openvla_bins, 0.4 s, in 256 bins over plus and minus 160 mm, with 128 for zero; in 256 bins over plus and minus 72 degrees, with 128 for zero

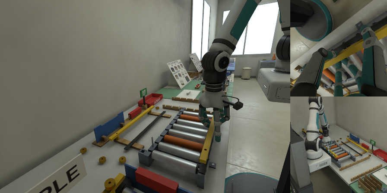R 273 113 585, 12 93 34, -86 -8 51, 13, tips 0 -16 145, 89 -29 145, 8 11 145, -8 11 145, -96 -31 143. Base. Camera 421, -8 -95 -31

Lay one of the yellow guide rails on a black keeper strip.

127 129 129 127 128 128 18 128 128 128 128 128 128 128 128 128 128 128 128 128 128 128 128 128 128
